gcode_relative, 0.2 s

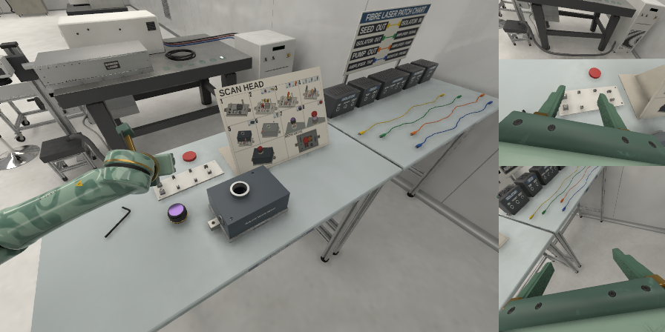R 431 -567 187, 72 -26 -65, -34 -94 0, 110. L 544 282 143, 77 22 -60, 28 -96 0, 61. Base. Camera 143 5 532, 72 5 -69, 7 -100 0

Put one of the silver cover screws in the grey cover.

T2 G91 G1 X1.9 Y3.9 Z-2.5 A-1.0 B3.7 C-0.8 S55.6
M100 (base) 0.1 -0.3 0.0
